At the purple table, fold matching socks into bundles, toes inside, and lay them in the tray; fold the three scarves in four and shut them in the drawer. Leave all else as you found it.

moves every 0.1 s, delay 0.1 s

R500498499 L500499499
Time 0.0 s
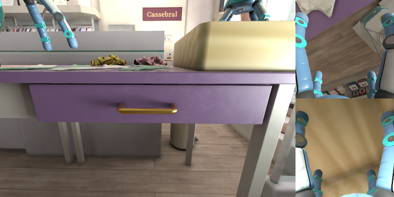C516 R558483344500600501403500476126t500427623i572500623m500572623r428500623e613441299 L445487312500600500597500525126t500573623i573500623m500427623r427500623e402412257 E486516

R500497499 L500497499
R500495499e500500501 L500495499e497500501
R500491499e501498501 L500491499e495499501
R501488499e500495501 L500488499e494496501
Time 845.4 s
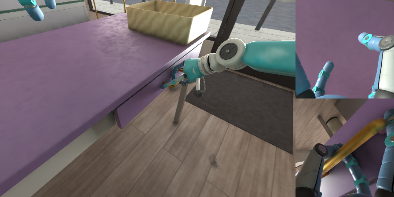C545 R524573357442567546448426542000t500491622i576500622m500498617r425500622e587510273 L458506312500600500526500404060t500537623i596500608m500463623r407500611e387462300 E508545

hold
hold
hold
R494493503
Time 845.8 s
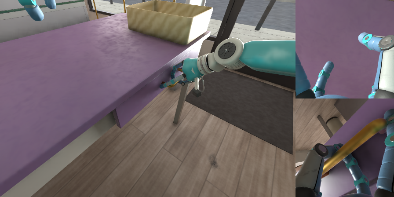C545 R524573358442567546448426542000t500491622i576500622m500498617r425500622e586510274 L458506312500600500526500404060t500537623i596500608m500463623r407500611e387462300 E508545

R493493504
hold
hold
hold
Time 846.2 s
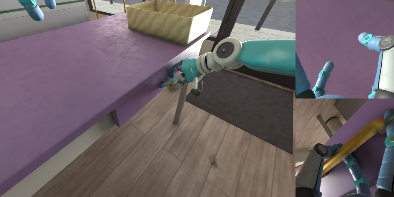C545 R523573359442567546448426542000t500491622i576500622m500498617r425500622e585510274 L458506312500600500526500404060t500537623i596500608m500463623r407500611e387462300 E508545

R494493503
R493493504
hold
R494494503
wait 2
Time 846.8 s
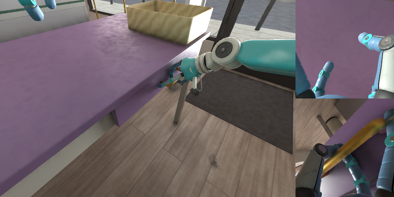C545 R522573359442567546448426542000t500491623i576500621m500498617r425500622e584510275 L458506312500600500526500404060t500537623i596500608m500463623r407500611e387462300 E508545

R493493504
R491493505
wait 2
R494495503
R497496500
R500497498
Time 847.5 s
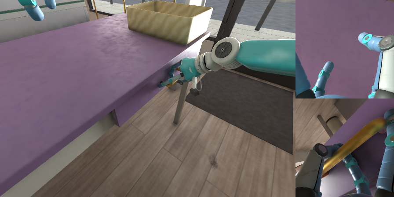C545 R522573359442567547448426542000t500491623i576500621m500498617r425500622e584510275 L458506312500600500526500404060t500537623i596500608m500463623r407500611e387462300 E508545

R502498497
R502498497
hold
hold
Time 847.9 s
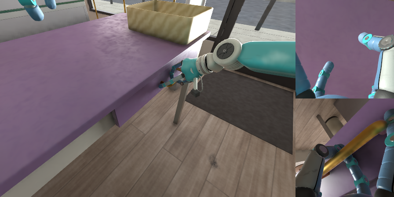C545 R523573359441566546448425542000t500492622i576500621m500499618r425500622e585510274 L458506312500600500526500404060t500537623i596500608m500463623r407500611e387462300 E508545

hold
Rt500494499i509500495m500508504r491500495
Ri510500495r490500495
Rt500494500i510500494m500509505r490500495
Rt500493500i507500495m500509505r491500495
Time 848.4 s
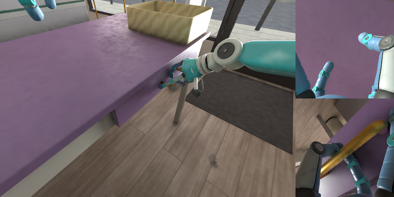C545 R523573358442567546448426542002t500488621i584500618m500503620r417500618e585510274 L458506312500600500526500404060t500537623i596500608m500463623r407500611e387462300 E508545

Rt500493500i505500496m500510505r494500496
Rt500492500i504500497m500510504
Rt500490501r497500497
Rt500489501r498500498
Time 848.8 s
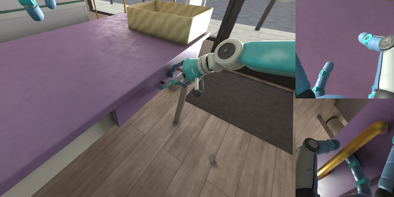C545 R524573358442567546448426542014t500479622i589500614m500506622r411500614e586510274 L458506312500600500526500404060t500537623i596500608m500463623r407500611e387462300 E508545

Rt500488501r500500499
Rt500489501
hold
hold
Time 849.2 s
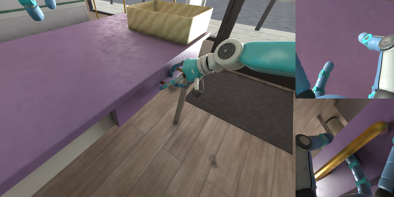C545 R524573358442567546448426542028t500465623i590500613m500507622r411500613e586510274 L458506312500600500526500404060t500537623i596500608m500463623r407500611e387462300 E508545

R500495499e504496502
R502493497
R503492496m500508503
R503493495m500507502
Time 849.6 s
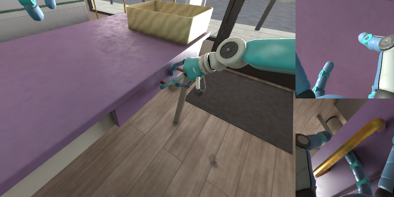C545 R524571358442567546448426542035t500463623i590500613m500511624r410500613e588509274 L458506312500600500526500404060t500537623i596500608m500463623r407500611e387462300 E508545

R505494495m500502500
R505494495t500499500m500497499r499500500
R505494495t500498500m500495498
R505493495
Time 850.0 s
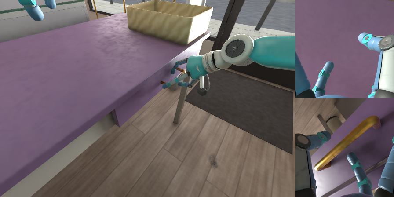C545 R526569356442567546448426542038t500463623i590500613m500514625r410500612e592508273 L458506312500600500526500404060t500537623i596500608m500463623r407500611e387462300 E508545

R506491494t500498500m500497499
R509489492
R510487491
R510486491
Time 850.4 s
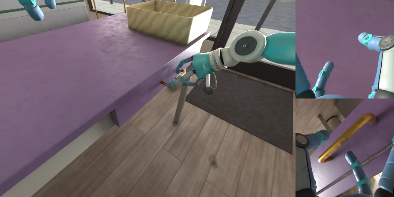C545 R530565353442567546448426542036t500461623i590500613m500510623r409500613e598506272 L458506312500600500526500404060t500537623i596500608m500463623r407500611e387462300 E508545

R506490494
hold
hold
R509488492t500511500i505500497m500512501r496500497 Lt500504500m500496500
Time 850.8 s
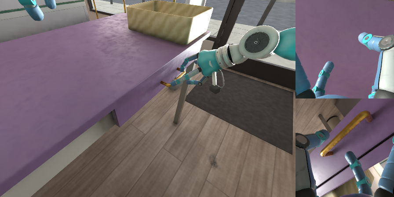C545 R532563351442567546448426542036t500460623i590500613m500510623r409500613e602505270 L458506312500600500526500404060t500537623i596500608m500463623r407500611e387462300 E508545

R519477484t500502500m500527500 Lt500513500m500488500
R522473480500500499500t500492500i505500496m500533500r496500497 Lt500520500m500480500
R520474480498500498500t500480499m500535499r497500498 Lt500523500m500474500
R516474478496499496500t500476499m500532499 Lt500524500m500474500
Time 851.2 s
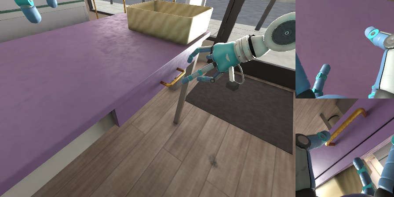C545 R539554345442567546447426542062t500460624i595500610m500535624r405500610e612501266 L458506312500600500526500404089t500552624i596500608m500449624r407500611e387462300 E508545

R514473476495499493500t500473499m500531499r499500499 Lt500517499
R513474475494500492500t500481500m500523499 Lt500509499m500491499
R512474475493500492500
R512474475493500492500t500496500r498500498e514473497 Lt500501500
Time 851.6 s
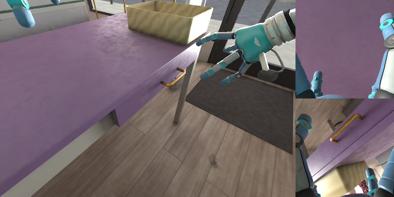C545 R546543335450576540440436548126t500430623i596500608m500570623r406500610e622491262 L458506312500600500526500404126t500572623i596500608m500428623r407500611e387462300 E508545

R512474474493499492500t500497500
R512474474493499492500t500498500
R512474475494500492500
R513474475494500492500
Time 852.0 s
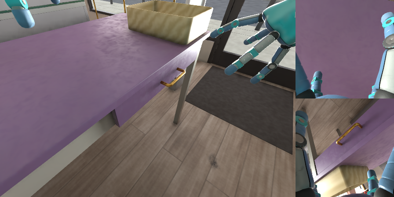C545 R552532324460586532433448553126t500427623i596500608m500573623r406500610e628480260 L458506312500600500526500404126t500573623i596500608m500427623r406500611e387462300 E508545

R513474475493500492500
R512474475493500492500
R511476477494499492500
R507485486496499495500
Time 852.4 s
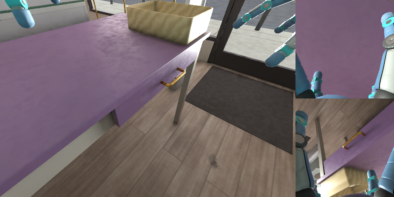C545 R557521313471593524428462558126t500427623i596500608m500573623r405500610e631470258 L458506312500600500526500404126t500573623i596500608m500427623r406500611e387462300 E508545

hold
R500499499
hold
hold
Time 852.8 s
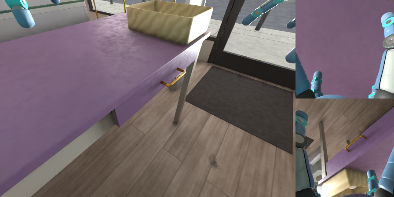C545 R559519310473594521426466558126t500427623i596500608m500573623r405500610e632466257 L458506312500600500526500404126t500573623i596500608m500427623r406500611e387462300 E508545

hold
hold
hold
hold
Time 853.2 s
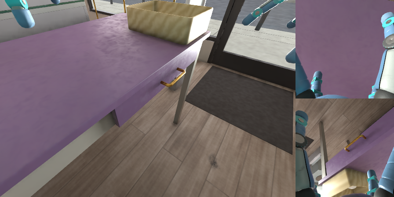C545 R559519310473594521426466558126t500427623i596500608m500573623r405500610e632466257 L458506312500600500526500404126t500573623i596500608m500427623r406500611e387462300 E508545

hold
hold
hold
hold
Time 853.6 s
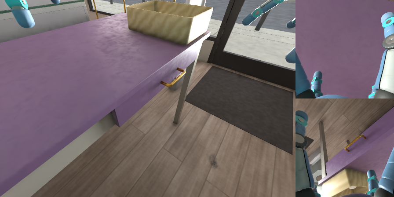C545 R559519310473594521426466558126t500427623i596500608m500573623r405500610e632466257 L458506312500600500526500404126t500573623i596500608m500427623r406500611e387462300 E508545

done
